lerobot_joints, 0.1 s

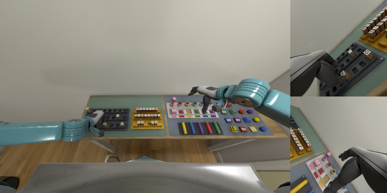R joints 27 70 -34 134 48 -66 39, 399 -272 202, 0 -1 -100, 96 30 0, 96, tips 15 -12 123, 21 106 124, 4 106 125. L joints 59 66 -105 132 5 -65 95, 341 248 68, 0 -1 -100, -100 -1 0, 11, tips 15 -28 124, 15 -65 125, 7 -43 74. Torso joints 396. Base. Head 0 53. Camera 115 0 625, 61 0 -80, 0 -100 0
{"right_j1.pos": 26.8, "right_j2.pos": 70.4, "right_j3.pos": -33.8, "right_j4.pos": 133.8, "right_j5.pos": 47.9, "right_j6.pos": -65.8, "right_j7.pos": 38.8, "right_grip.pos": 100, "right_thumb_x.pos": 15.0, "right_thumb_y.pos": -12.0, "right_thumb_z.pos": 123.1, "right_index_x.pos": 21.2, "right_index_y.pos": 105.6, "right_index_z.pos": 124.3, "right_middle_x.pos": 4.0, "right_middle_y.pos": 106.3, "right_middle_z.pos": 125.3, "left_j1.pos": 58.9, "left_j2.pos": 65.8, "left_j3.pos": -104.9, "left_j4.pos": 132.2, "left_j5.pos": 4.8, "left_j6.pos": -65.2, "left_j7.pos": 94.6, "left_grip.pos": 12, "left_thumb_x.pos": 15.2, "left_thumb_y.pos": -28.2, "left_thumb_z.pos": 124.3, "left_index_x.pos": 15.3, "left_index_y.pos": -65.4, "left_index_z.pos": 125.4, "left_middle_x.pos": 6.6, "left_middle_y.pos": -43.5, "left_middle_z.pos": 74.3, "t1.pos": 396.2, "forward.pos": 0.0, "left.pos": 0.0, "turn_left.pos": 0.0, "pan.pos": 0.1, "tilt.pos": 52.7}

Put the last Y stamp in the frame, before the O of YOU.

{"right_j1.pos": 26.8, "right_j2.pos": 70.5, "right_j3.pos": -33.8, "right_j4.pos": 133.8, "right_j5.pos": 47.9, "right_j6.pos": -65.8, "right_j7.pos": 38.8, "right_grip.pos": 100, "right_thumb_x.pos": 15.0, "right_thumb_y.pos": -12.0, "right_thumb_z.pos": 123.1, "right_index_x.pos": 21.2, "right_index_y.pos": 105.6, "right_index_z.pos": 124.3, "right_middle_x.pos": 4.0, "right_middle_y.pos": 106.3, "right_middle_z.pos": 125.3, "left_j1.pos": 57.8, "left_j2.pos": 64.7, "left_j3.pos": -105.1, "left_j4.pos": 130.4, "left_j5.pos": 3.7, "left_j6.pos": -64.9, "left_j7.pos": 95.1, "left_grip.pos": 11, "left_thumb_x.pos": 15.3, "left_thumb_y.pos": -28.1, "left_thumb_z.pos": 124.3, "left_index_x.pos": 14.6, "left_index_y.pos": -65.1, "left_index_z.pos": 125.4, "left_middle_x.pos": 6.6, "left_middle_y.pos": -43.2, "left_middle_z.pos": 74.1, "t1.pos": 396.2, "forward.pos": 0.0, "left.pos": 0.0, "turn_left.pos": 0.0, "pan.pos": 0.0, "tilt.pos": 52.7}
